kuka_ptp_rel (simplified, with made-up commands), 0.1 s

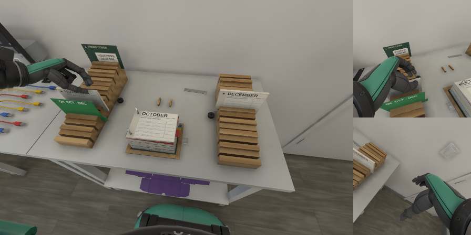R joints 116 105 -84 126 -93 76 -159, 404 -404 258, 1 1 -100, 100 0 1, 96, tips 15 -12 123, 21 106 124, 4 106 125, -13 107 122, -28 104 102. L joints 86 107 -85 122 104 -30 19, 453 354 161, 17 -48 -86, -99 -9 -14, 17, tips 15 -31 125, 24 -63 125, 7 -63 125, -10 -40 66, -21 -39 60. Torso joints 223. Base. Head 8 45. Camera 143 12 464, 59 10 -80, 14 -99 -2

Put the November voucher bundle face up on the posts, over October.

R: PTP_REL {A1 0.03, A2 0.04, A3 0.04, A4 0.09, A5 0.01, A6 0.05, A7 0.04}
L: PTP_REL {A1 0.03, A2 0.08, A3 -0.04, A4 0.02, A5 0.12, A6 0.01, A7 -0.14}
L: GRIP(17.4)
